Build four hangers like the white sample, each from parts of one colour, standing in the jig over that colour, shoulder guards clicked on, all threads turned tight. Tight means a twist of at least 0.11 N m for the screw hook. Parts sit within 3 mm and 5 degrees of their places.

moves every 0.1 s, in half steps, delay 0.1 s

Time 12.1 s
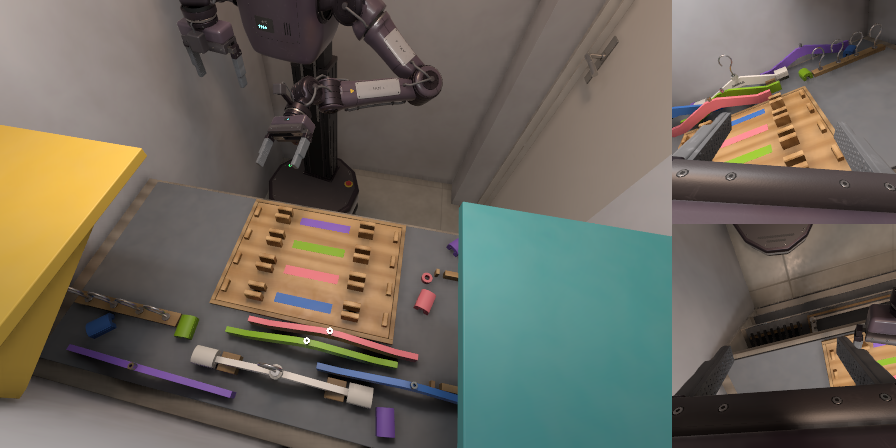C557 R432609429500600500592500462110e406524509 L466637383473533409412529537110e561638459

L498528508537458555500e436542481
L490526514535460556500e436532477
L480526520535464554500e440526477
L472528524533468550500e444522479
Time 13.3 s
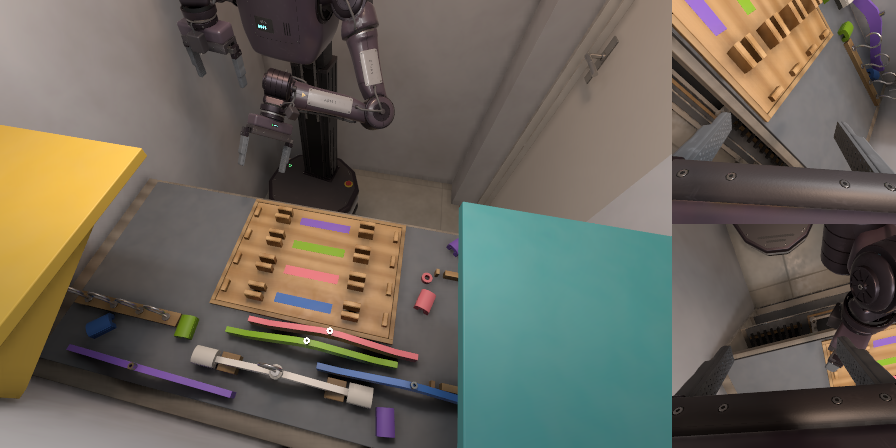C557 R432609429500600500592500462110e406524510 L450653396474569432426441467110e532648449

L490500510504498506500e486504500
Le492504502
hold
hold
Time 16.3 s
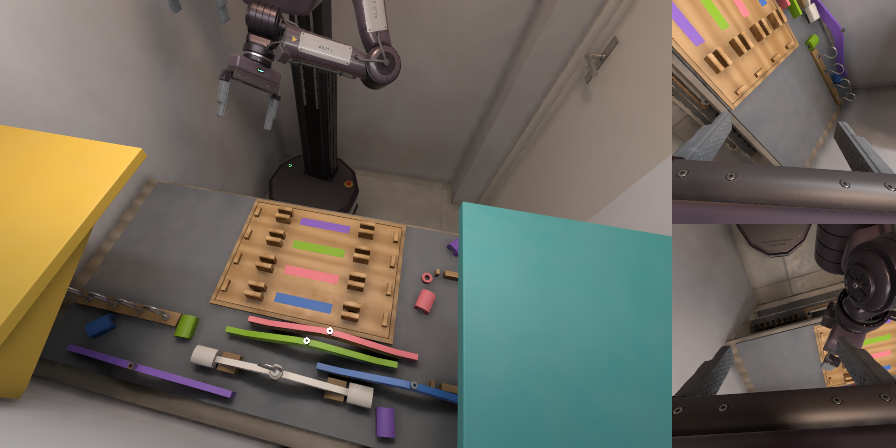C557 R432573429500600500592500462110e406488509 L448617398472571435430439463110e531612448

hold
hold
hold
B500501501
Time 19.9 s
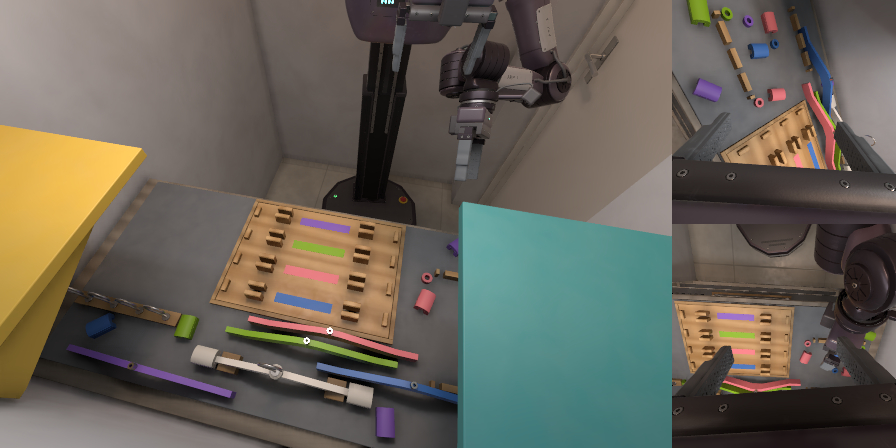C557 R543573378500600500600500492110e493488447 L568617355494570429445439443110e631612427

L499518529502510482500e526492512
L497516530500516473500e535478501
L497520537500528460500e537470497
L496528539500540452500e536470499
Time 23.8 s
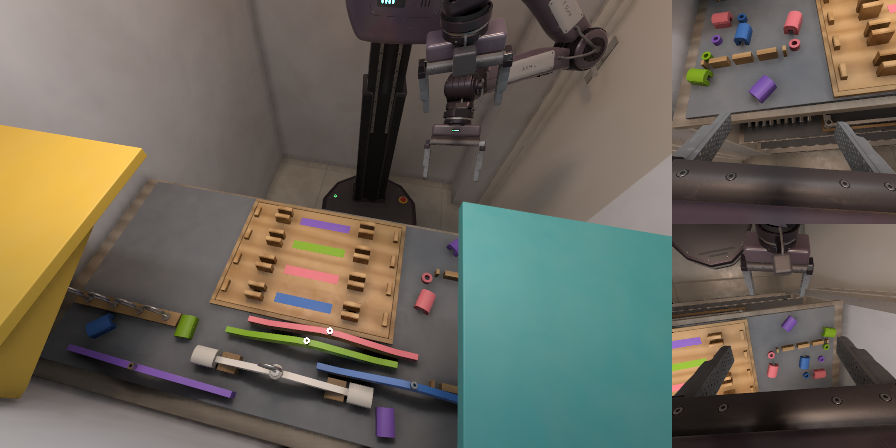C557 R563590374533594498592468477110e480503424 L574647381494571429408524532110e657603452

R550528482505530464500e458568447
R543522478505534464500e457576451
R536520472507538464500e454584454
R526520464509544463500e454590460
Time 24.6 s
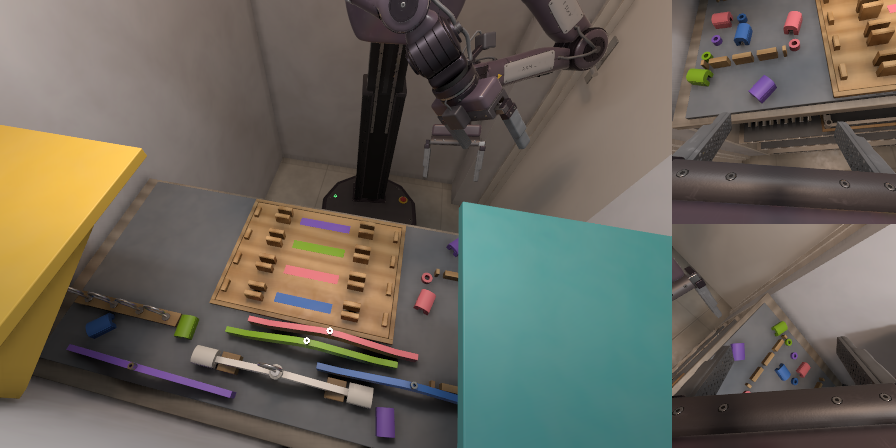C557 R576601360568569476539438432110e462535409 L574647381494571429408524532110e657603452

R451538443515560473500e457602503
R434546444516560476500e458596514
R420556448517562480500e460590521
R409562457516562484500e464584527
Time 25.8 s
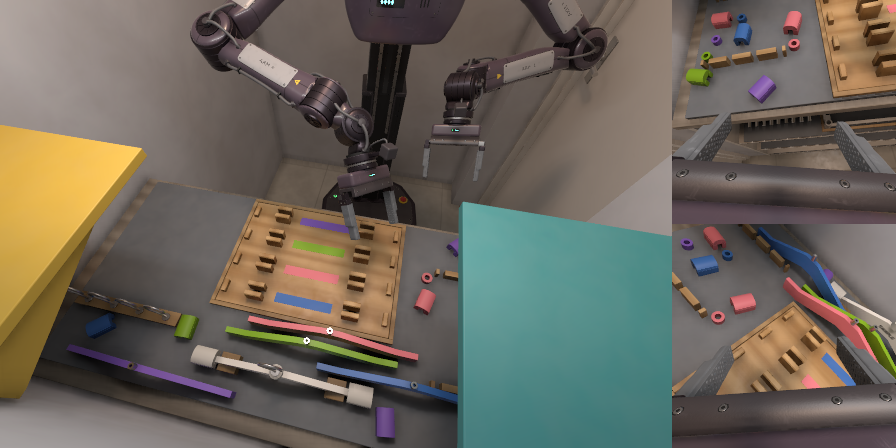C557 R521640338519566427422465448110e438585426 L574647381494571429408524532110e657603452

R428540521507530504500e490522526
R440532519505524504500e491518522
R453524517503518503500e492514518
R466518515503512503500
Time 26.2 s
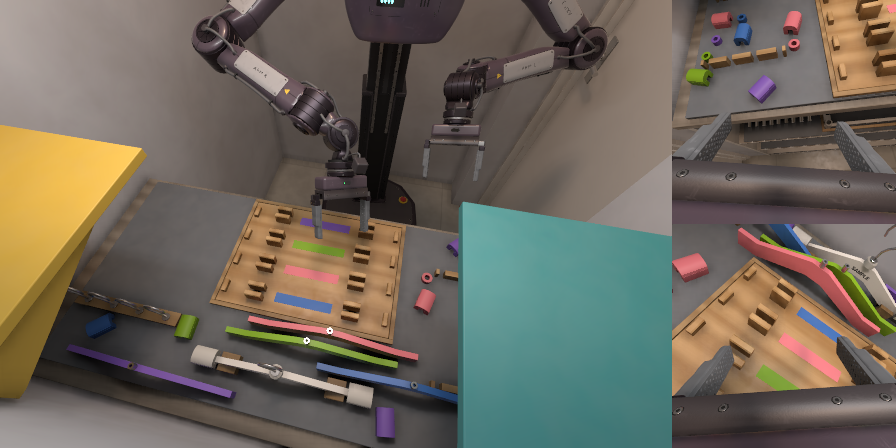C557 R504650342501570428413466466110e435590433 L574647381494571429408524532110e657603453

R481508509501508503500
hold
R499500502
hold
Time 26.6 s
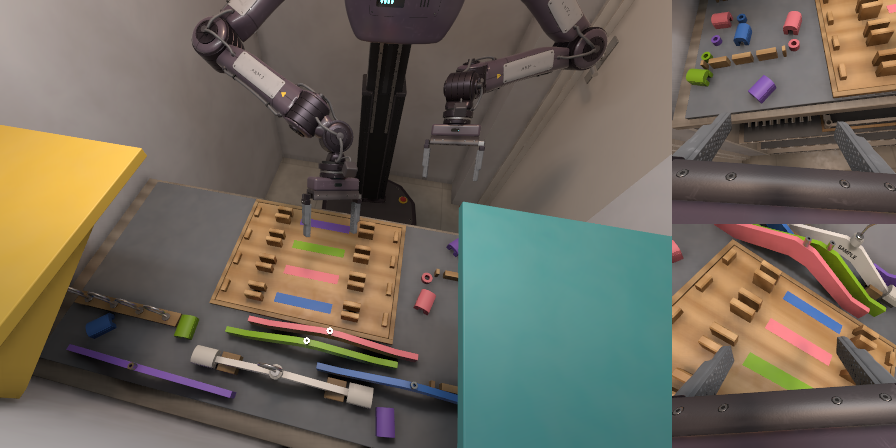C557 R499652343495571430411464471110e434591435 L574647381494571429408524532110e657603452

R501498503
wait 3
R501496504
hold
hold
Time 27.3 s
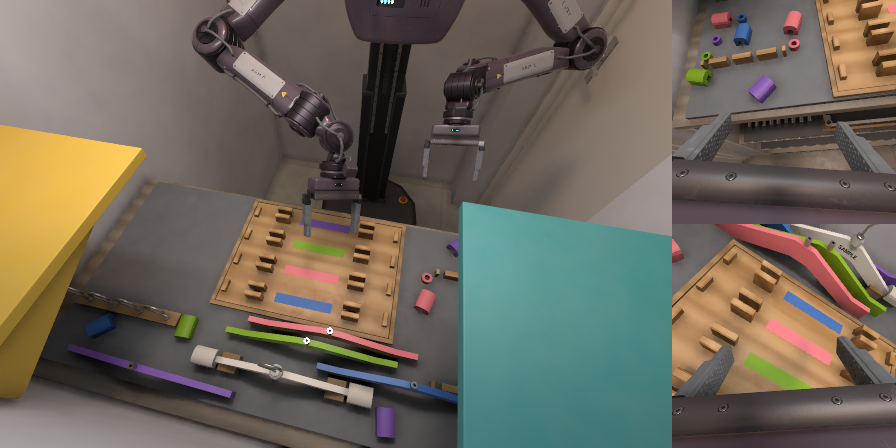C557 R499652343495571429411464471110e434591435 L574647381494571429408524532110e657603452

hold
R485498508499502496500
R465496516499506489500
R444494526500514481500
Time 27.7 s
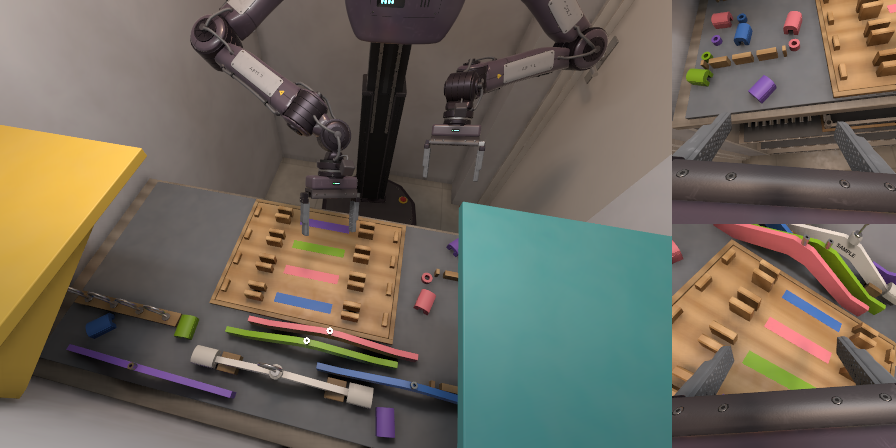C557 R496652345496571429409468473110e431589438 L574647381494571429408524532110e657603452

R430494537501520469500
R417494543503528457500
R408492547505536451500
R408492547509542450500
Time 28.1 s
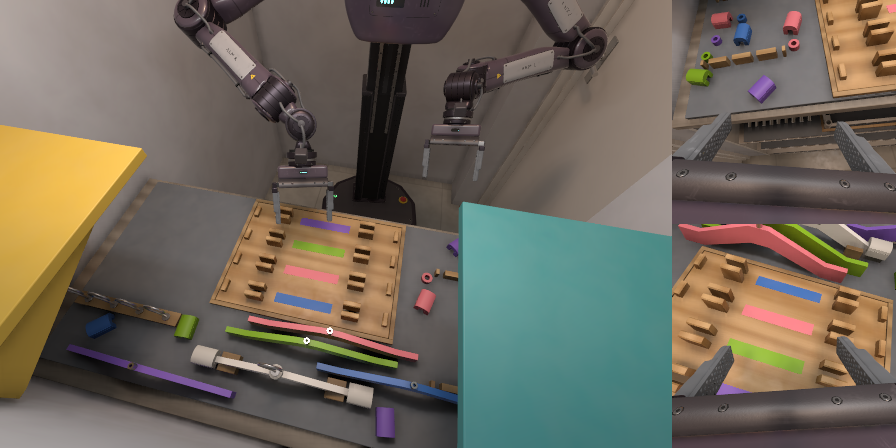C557 R480651353502572431401493490110e423585450 L574647381494571429408524532110e657603452

R408492545513546452500
R410492541519550453500 L501500503
R412492539524552457460
R415490538527554462460
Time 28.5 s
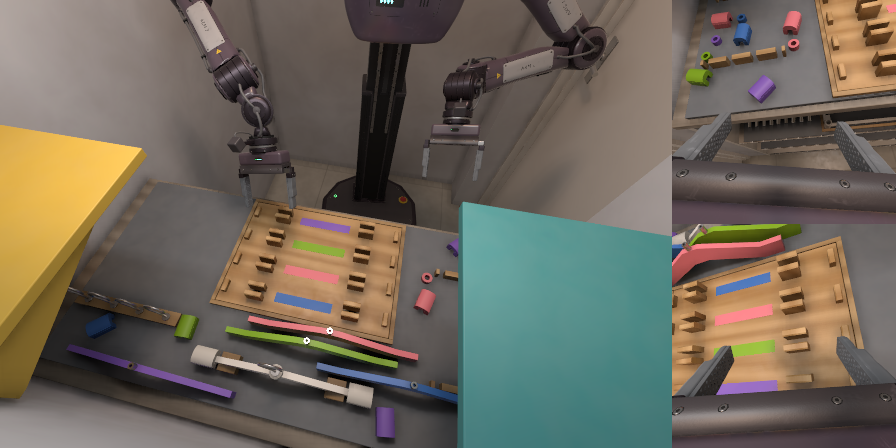C557 R459649362506579438408528527110e415574465 L574647381494571429408524532110e657603453

R415490538528558465460
R415488536527562467500
R415488536527562469460
R415486538526564470460
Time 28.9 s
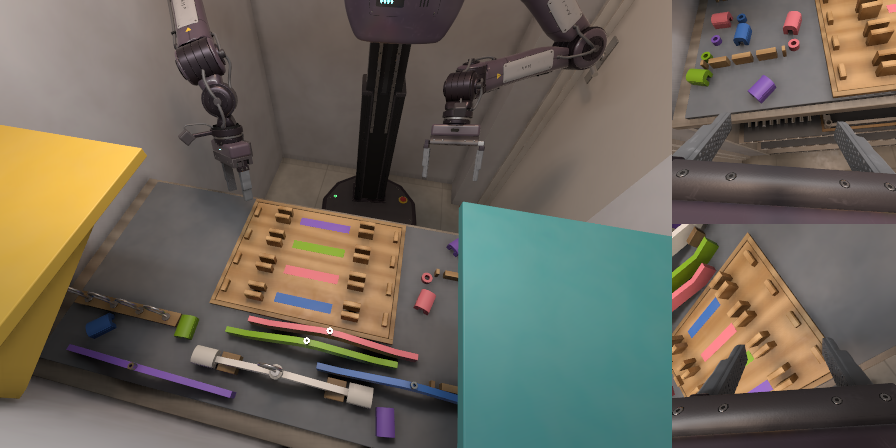C557 R438647371504590456445539574066e413565471 L574647381494571429408524532110e657603453

R417486539525566472500
R418488535522566476500
R416490532522566477500
R418490527521568479500
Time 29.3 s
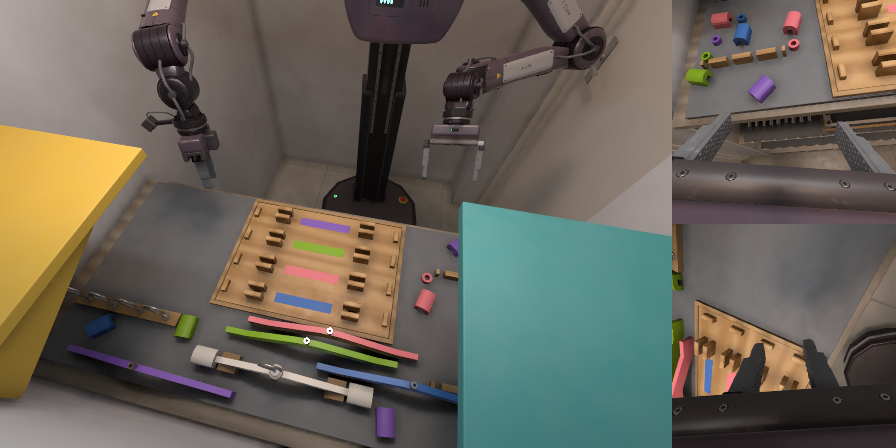C557 R421645378504595469490532594040e412563472 L574647381494571429408524532110e657603453

R418494520522570482500
R419498512521570488500
R423502505518566491500
R434502498514556496500
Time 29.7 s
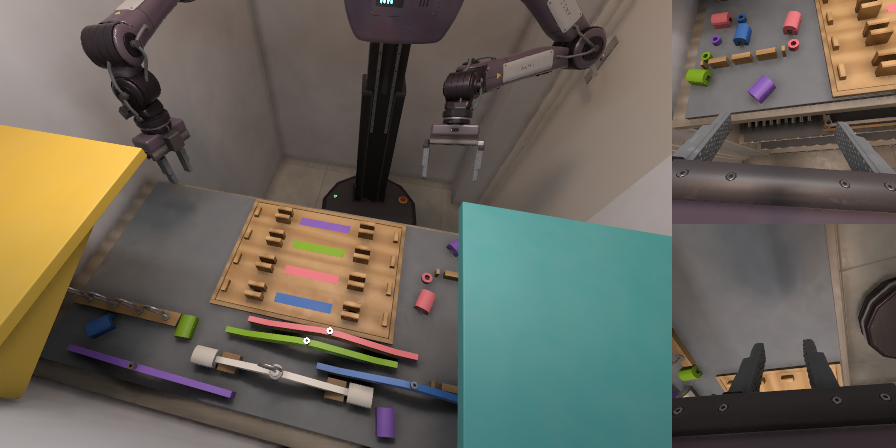C557 R402644381503598482544514588040e413567466 L574647381494571429408524532110e657603453

R446502498513546500500e514510443
R454502498510536501500e514502450
R458500499506526502500e511498457
R465500504504516501500e510496469
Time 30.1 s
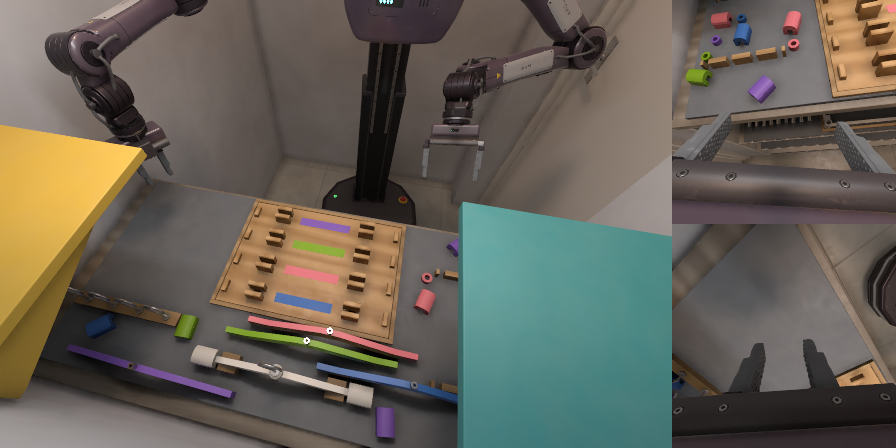C557 R390645380501599490571506570040e416569456 L574647381494571429408524532110e657603453

R474496504501510503500e506496481
R488496505
hold
hold
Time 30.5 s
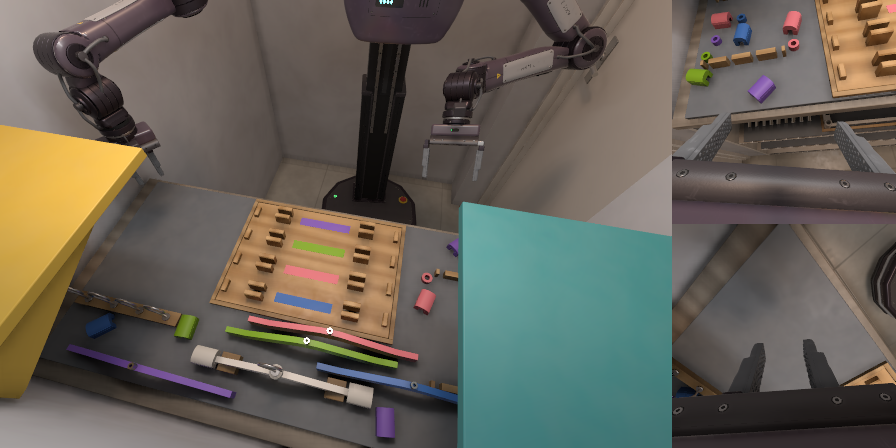C557 R385645381500600491576506565040e417568452 L574647381494571429408524532110e657603453

hold
hold
R504498501
hold
R504498501
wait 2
R517500493497496501500
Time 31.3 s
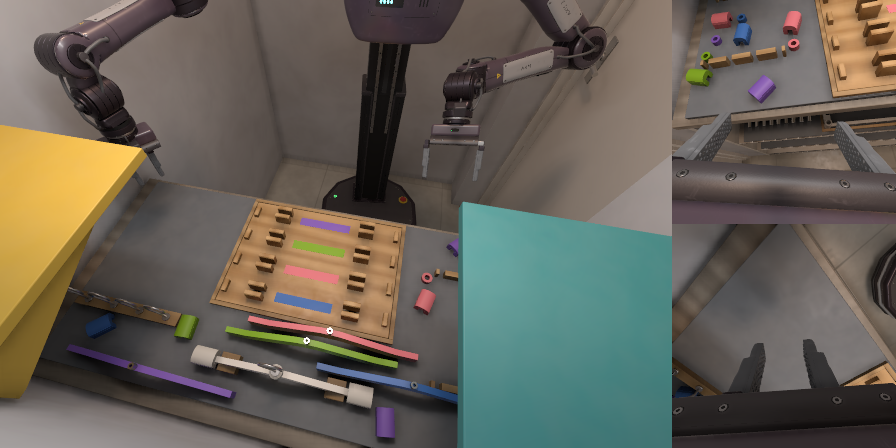C557 R385645380499600491576506565040e417568452 L574647381494571429408524532110e657603453

R532502479495492503500
R547506462487482507500
R563510446479468512500
R576512438474458517500
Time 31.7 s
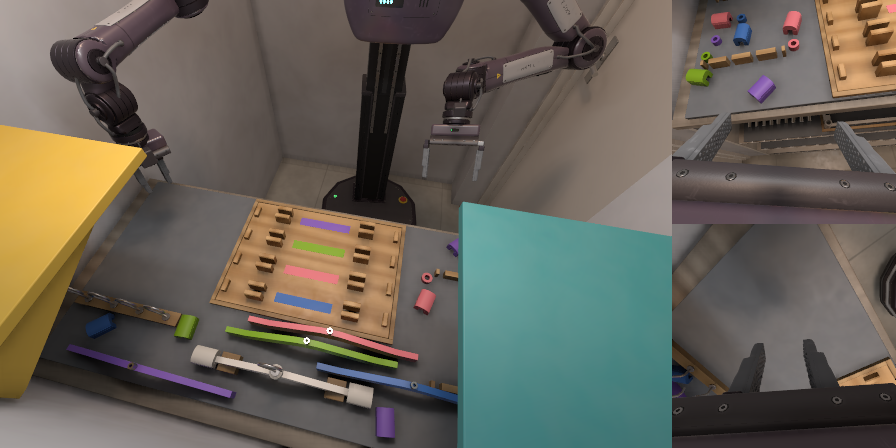C557 R394647372496598482564517575040e416570455 L574647381494571429408524532110e657603453

R585512430473452521500
R590510428476450524500
R592506426480450523500
R594500429486450523500
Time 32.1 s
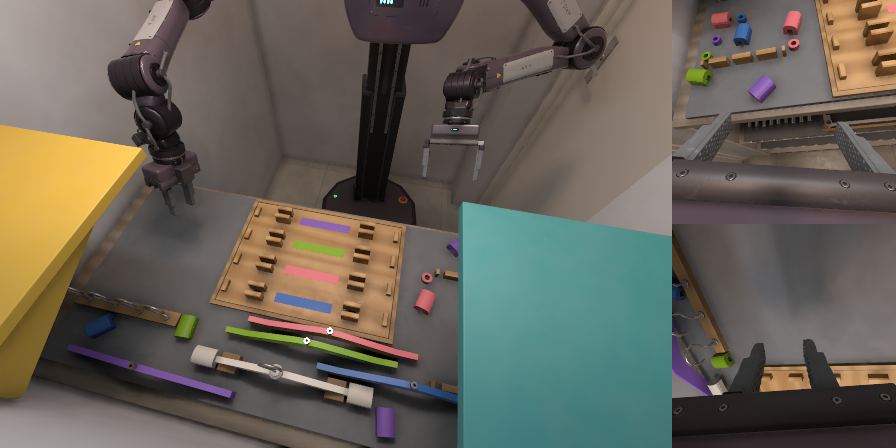C557 R411649357491593464533537587040e416572457 L574647381494571429408524532110e657603453

R597496430492450525488
R601492433496450526500
R600490435497452524500e534510433
R600490435497454524500
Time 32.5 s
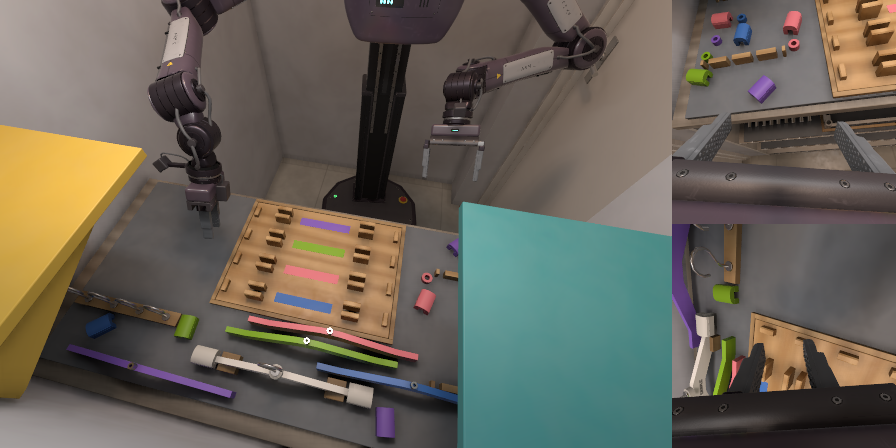C557 R433649342490589455490544589038e421576447 L574647381494571429408524532110e657603453

R600490435496454526500
R600492435495452528500
R598492436492454531500
R599492437490454532500
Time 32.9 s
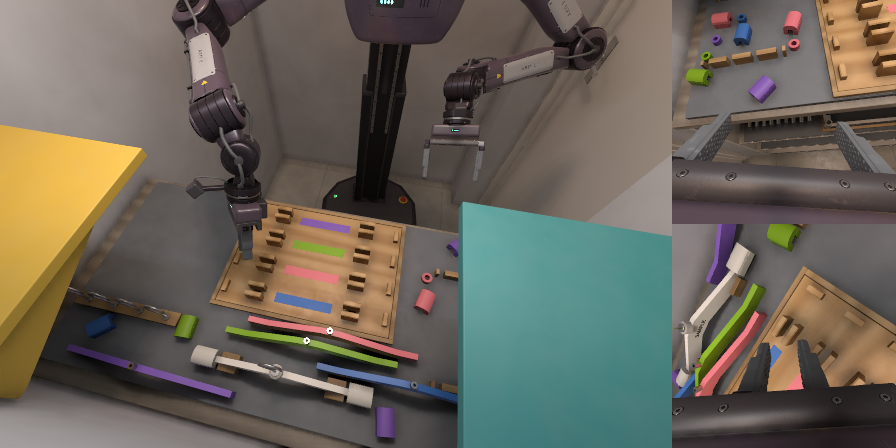C557 R458647324489584448446539575028e433578429 L574647381494571429408524532110e657603453

R599492437489454534500
R599490439489456536500
R598490441488458538500
R594490441488460538500
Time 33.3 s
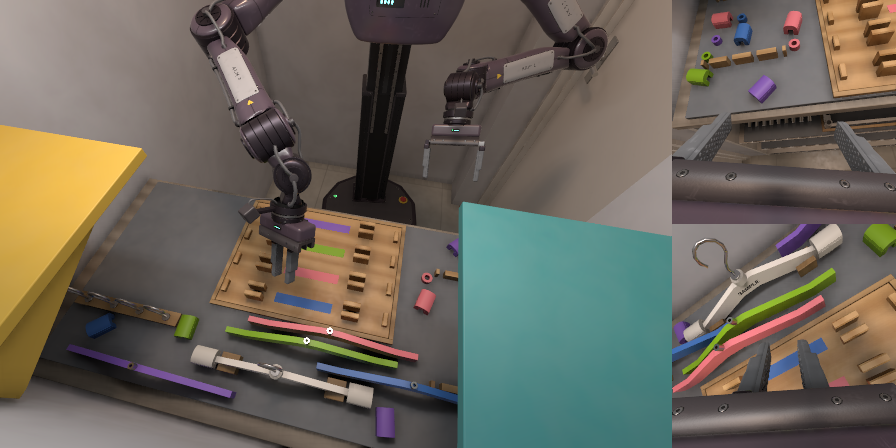C557 R480646310486576437415524548028e446578417 L574647381494571429408524532110e657603453

R588490446491464537500
R574496452492470531500
R557504459492476525500
R534510473495484515500
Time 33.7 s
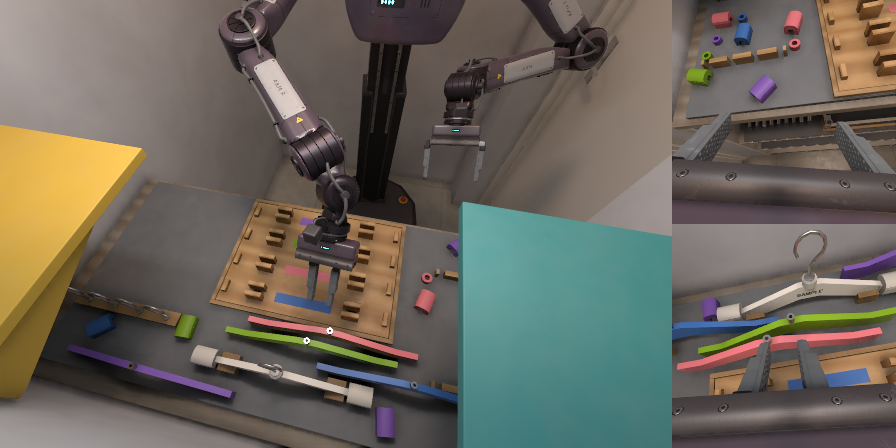C557 R495645299484569430404505527028e459576409 L574647381494571429408524532110e657603452

R513512485498492508500
R502508494
hold
hold
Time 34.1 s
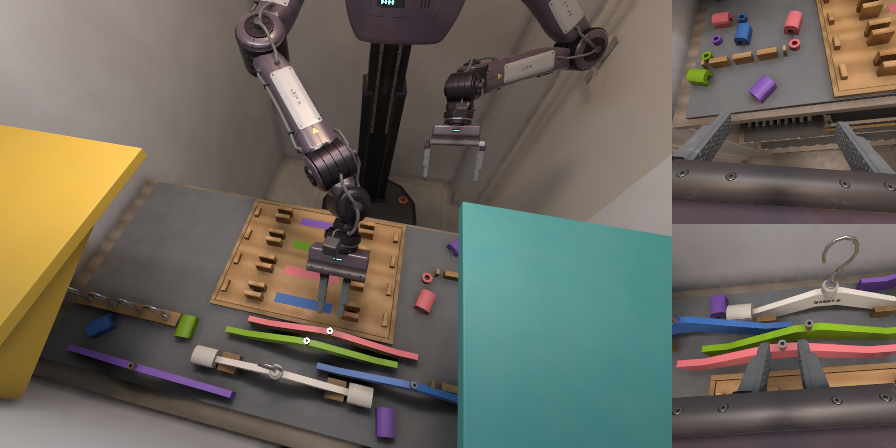C557 R499648296484567428402500521028e467577407 L574647381494571429408524532110e657603452

hold
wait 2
R496498505
R494498506
R494498505
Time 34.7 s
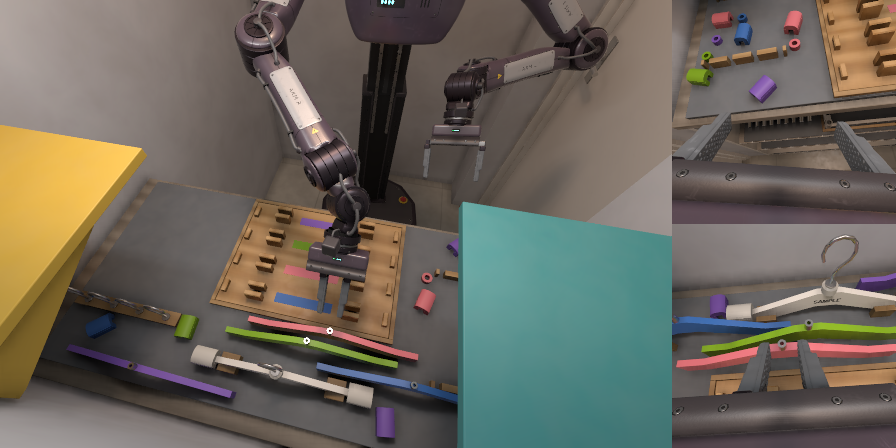C557 R499648296484567428402500521028e466577407 L574647381494571429408524532110e657603453

hold
hold
R506498500500506500500
R509496499502512501500
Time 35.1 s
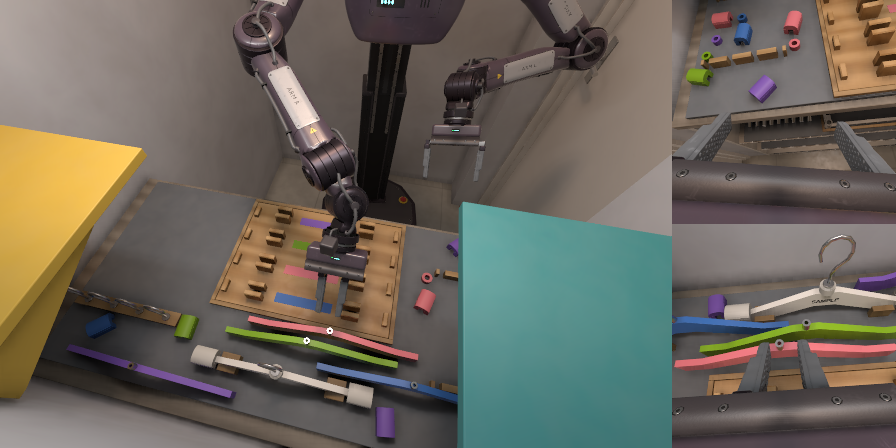C557 R498648296484567428402500521028e466577407 L574647381494571429408524532110e657603453

R509496499508512496500
R507498498514508490500
R503504497512500487500
R497506495506494489500
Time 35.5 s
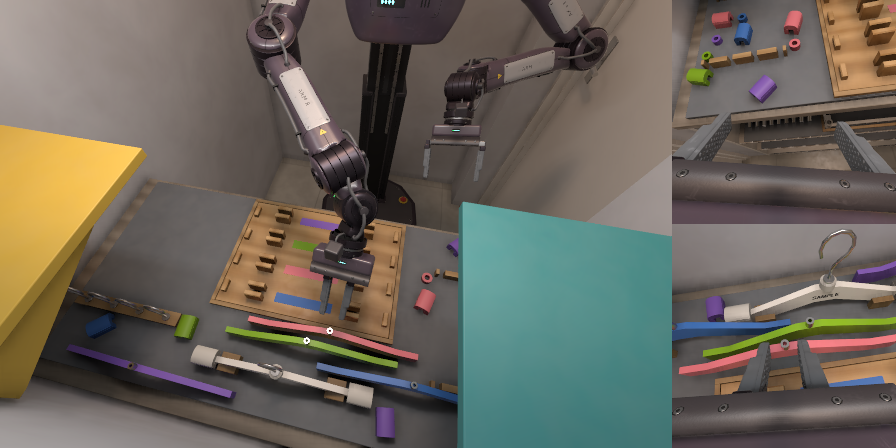C557 R501648294482573434404503529028e474577405 L575647381494571429408524532110e657603453

R494510494496492499500
R494514494489492507500
R495516496488494511500
R495514494488496511500
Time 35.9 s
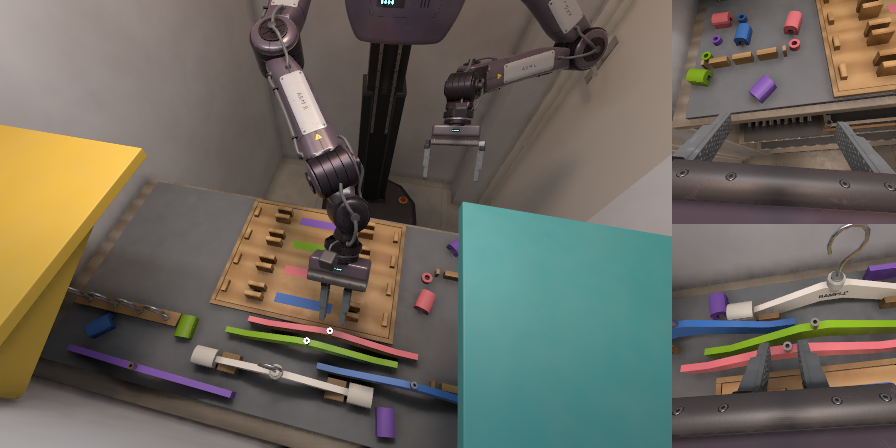C557 R500651292486571431403503523028e474579406 L574647381494571429408524532110e657603453

R496516492
R494520492497498503500
R497522491
R496520492500500500500
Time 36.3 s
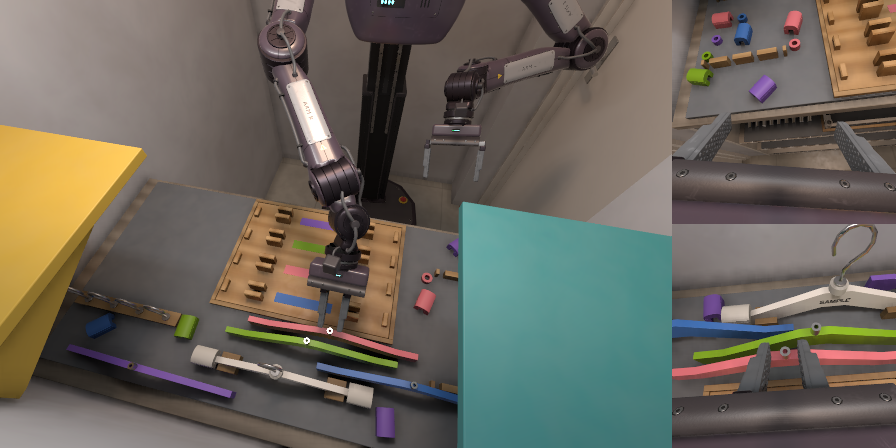C557 R499655290484567427402500521028e477581406 L574647381494571429408524532110e657603453

R497514497
R497508501
hold
hold
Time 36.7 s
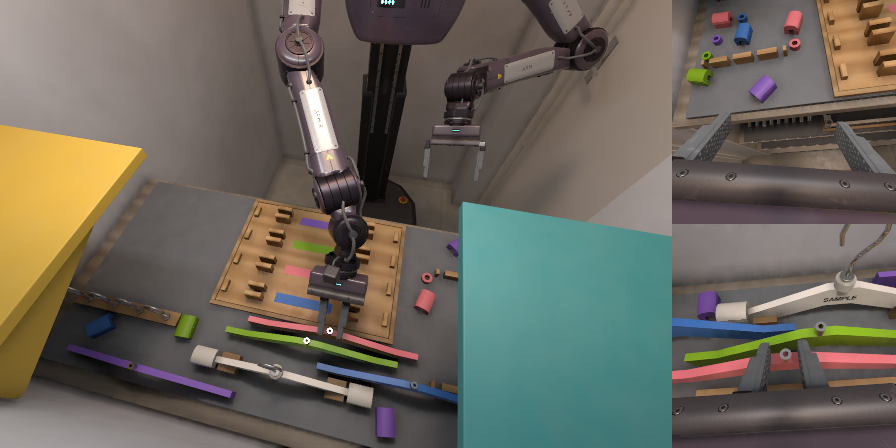C557 R499659288484567428402500521028e485583406 L574647381494571429408524532110e657603453

R498496506500500500472
hold
hold
hold
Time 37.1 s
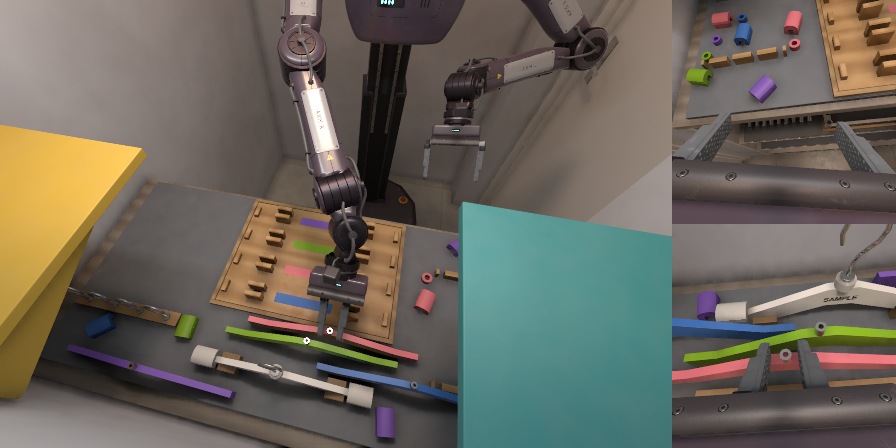C557 R499659288484567428402500521028e485583406 L574647381494571429408524532110e657603453

hold
hold
hold
hold
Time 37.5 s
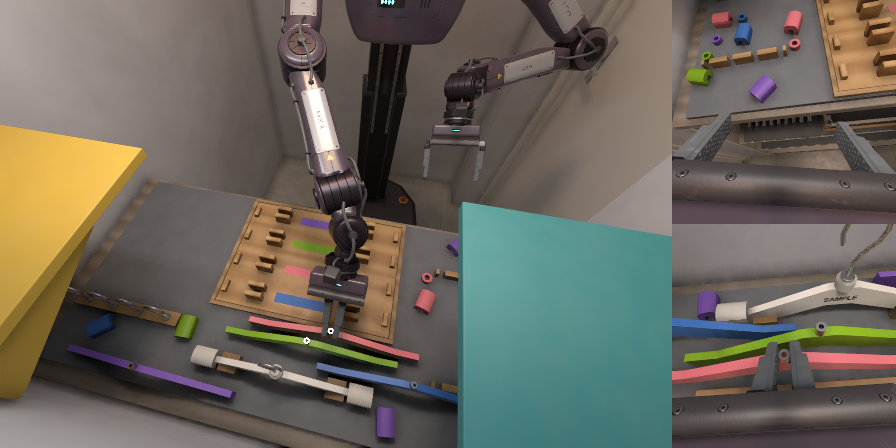C557 R499659288484567428402500521011e485583406 L574647381494571429408524532110e657603453

hold
R496484505
R496470507
R493460515
R490456526
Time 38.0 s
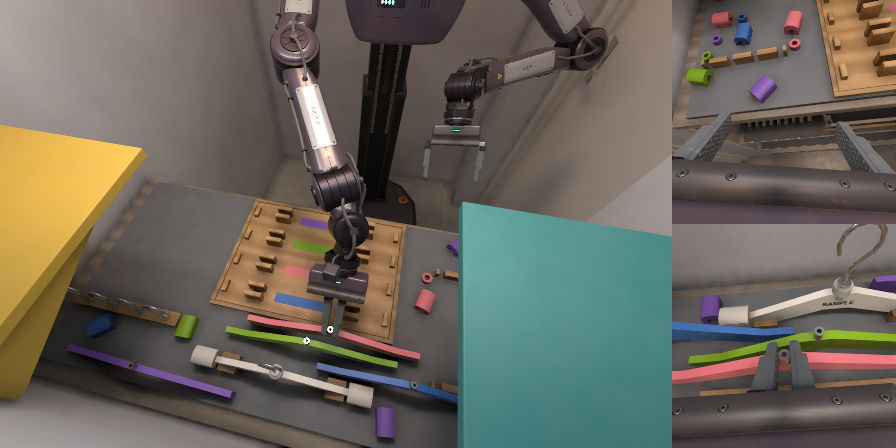C557 R498654289484567428402499521011e478580405 L574647381494571429408524532110e657603453

R483456541
R479462552
R478468556e432478516
R480472557
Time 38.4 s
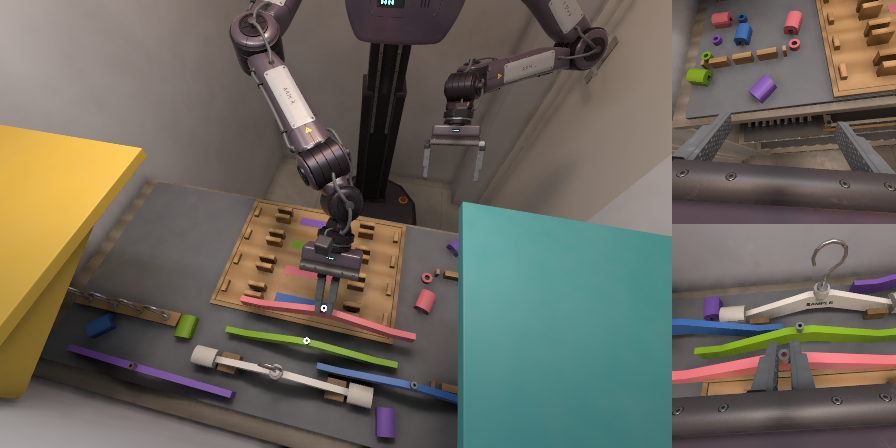C557 R495647297484567427402500521011e464577407 L574647381494571429408524532110e657603453

R481478561
R479486567
R476492576
R473500586
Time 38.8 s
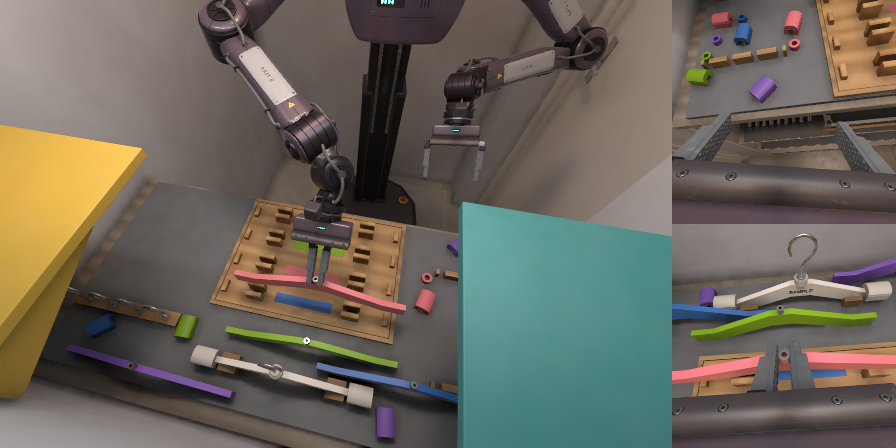C557 R491642311484567427402500521011e449573413 L574647381494571429408524532110e657603453

R477506579
R483512562
R490520539
R497522518
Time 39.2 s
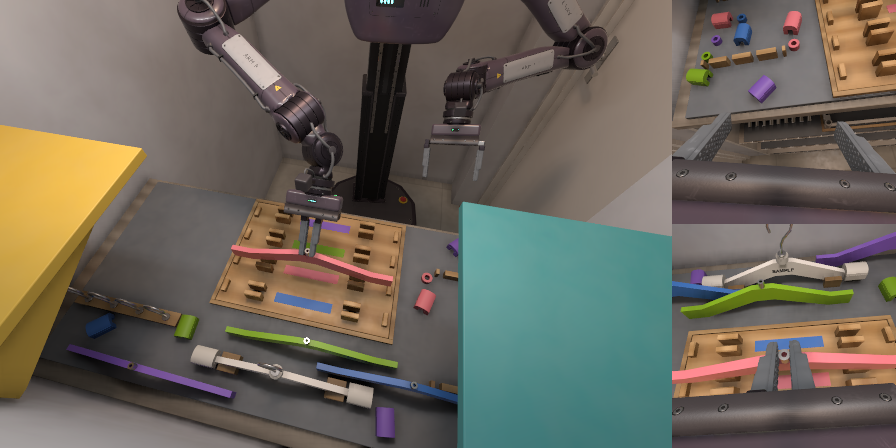C557 R486645327484567427402500521011e437573423 L574647381494570429408524532110e657603453

R500514506
R501504504
hold
hold
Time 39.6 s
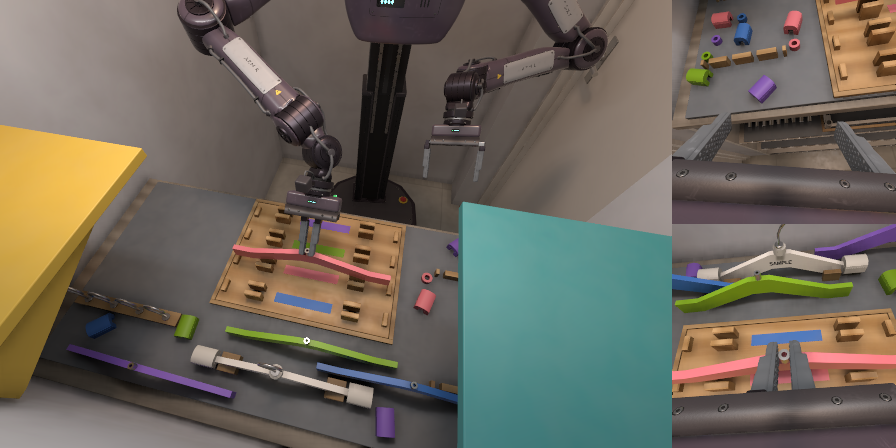C557 R486647328484567428402500521011e437574423 L574647381494571429408524532110e657603453

R497502501
R498506499
R500512500
R500516500
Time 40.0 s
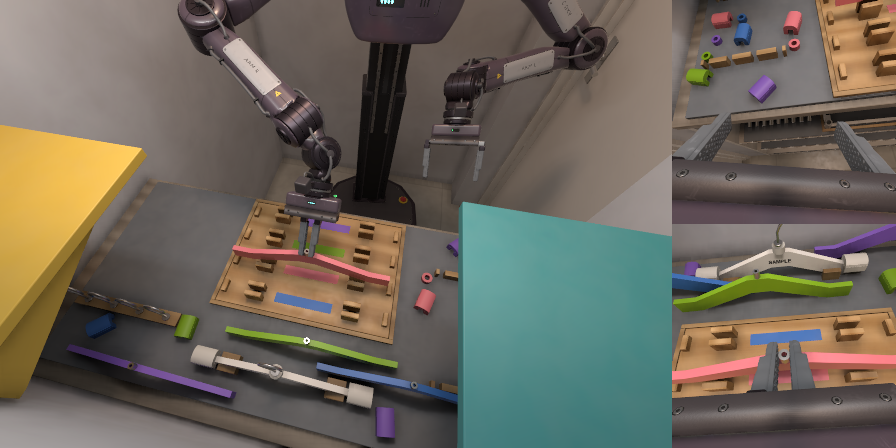C557 R486648327484567428402500521011e437574423 L574647381494571429408524532110e657603453

R499522502
R501526503
R501524503
R499520504
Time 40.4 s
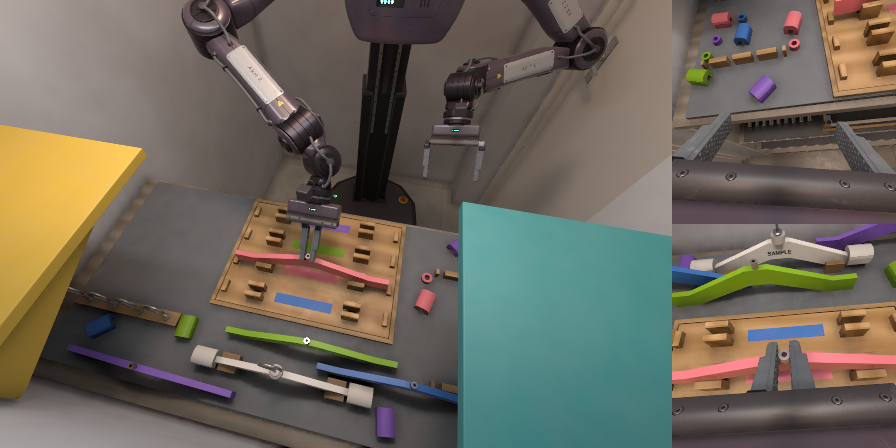C557 R486654327484567428402500521011e438576423 L574647381494571429408524532110e657603453

R499514504
R501512503
hold
R502512501
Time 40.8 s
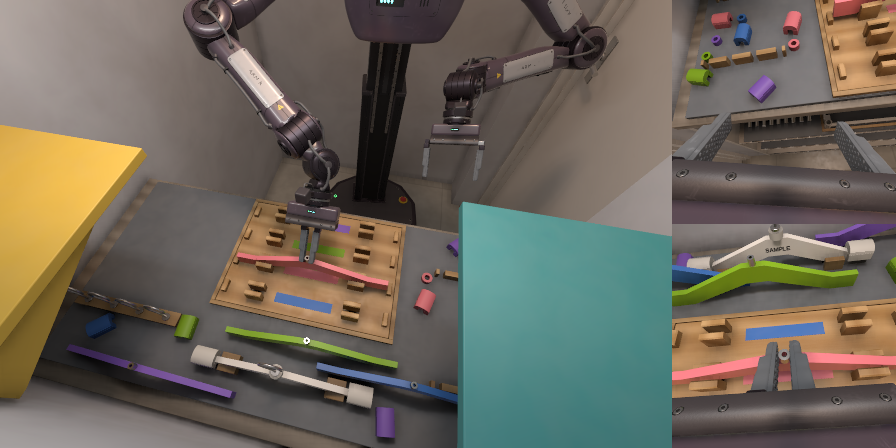C557 R485656327484566427402501522011e438576423 L574647382494570429408524532110e657603453

hold
R503512503
hold
hold
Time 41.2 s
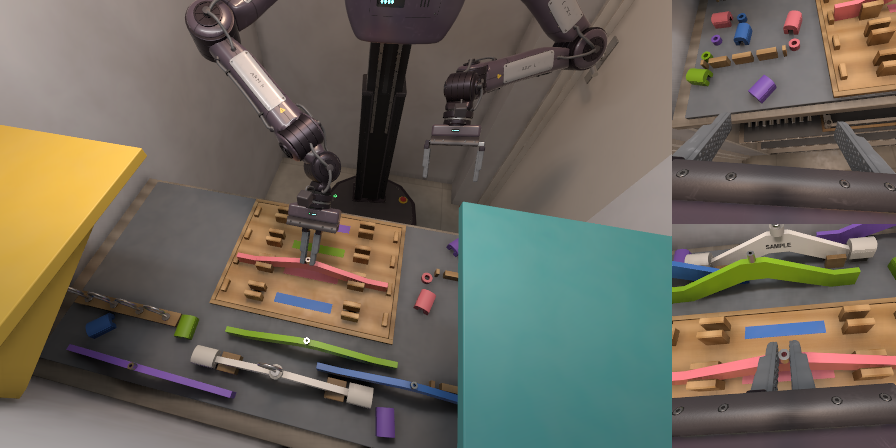C557 R485657327484567427402500522011e439577422 L574647381494571429408524532110e657603453

R501500504500500500513
hold
hold
hold
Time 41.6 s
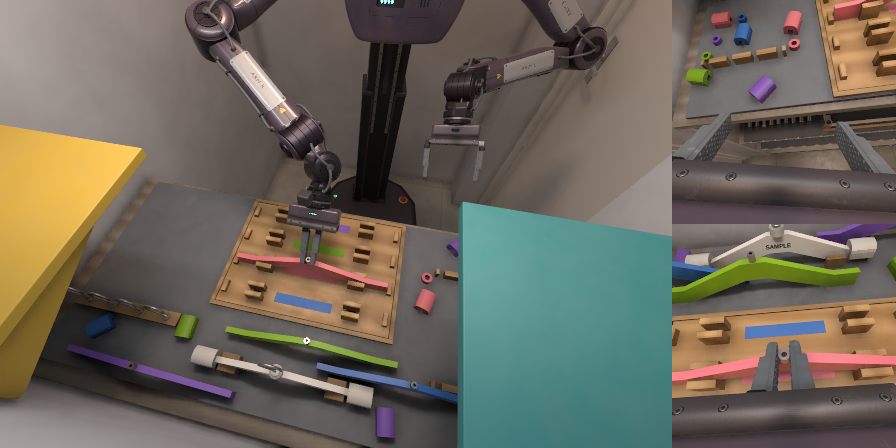C557 R486657327484567427402500522017e439577422 L574647381494571429408524532110e657603453

hold
hold
R499498502
R500486508
R502472513499502497500
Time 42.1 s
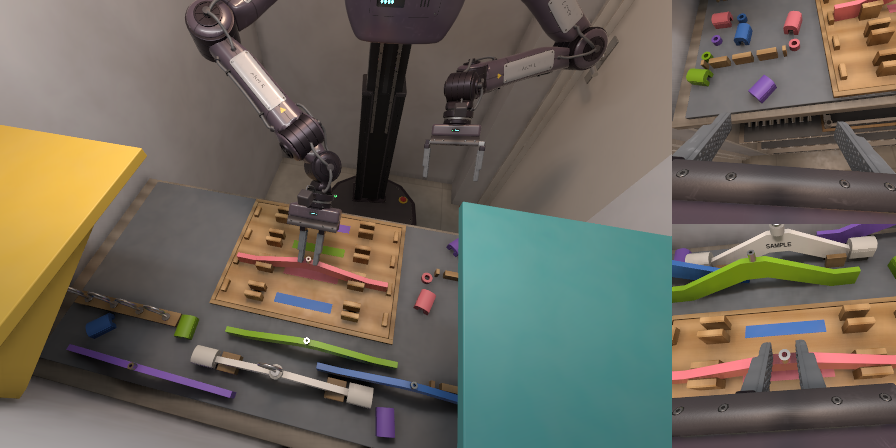C557 R486657327484567428402500521024e439577422 L574647381494571429408524532110e657603453

R507466517497508491500
R512474523495516482500
R519484527493528470500
R525490529489538461500
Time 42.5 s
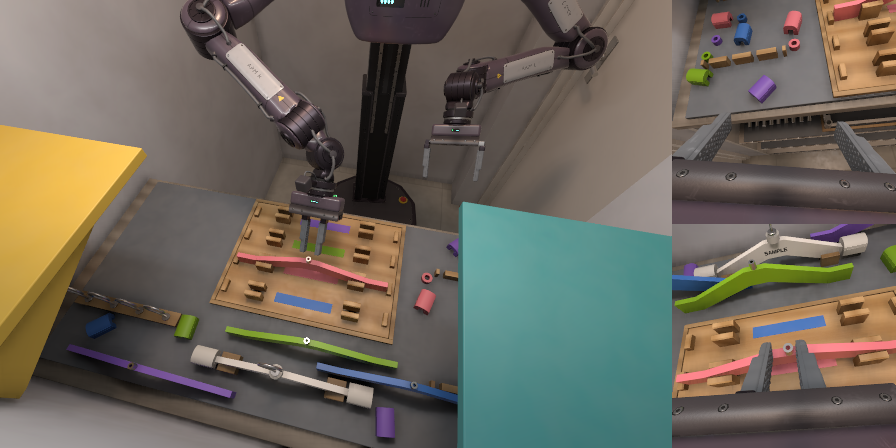C557 R488651331484567427405510530024e436577425 L574647381494571429408524532110e657603453

R530494530488544452500
R532492533486548445500e501536517
R532492537486550443500e502538520
R534492538486550443500
